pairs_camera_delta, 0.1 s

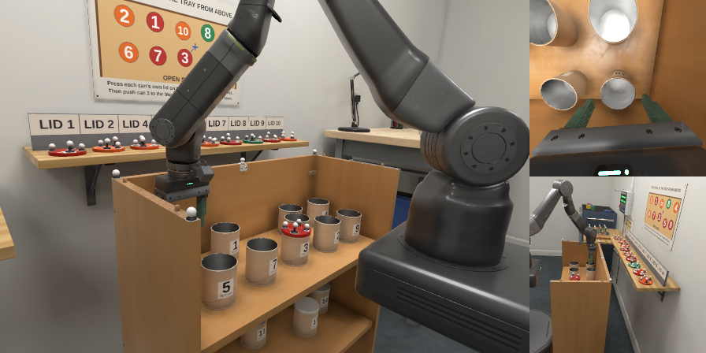R -185 112 693, -8 96 25, -66 14 -74, 86. Base. Camera 390, 4 -97 -22

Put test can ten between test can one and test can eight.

position x=-1 y=+25 z=+6 | base forward=+0 left=+0 turn_left=+0.0
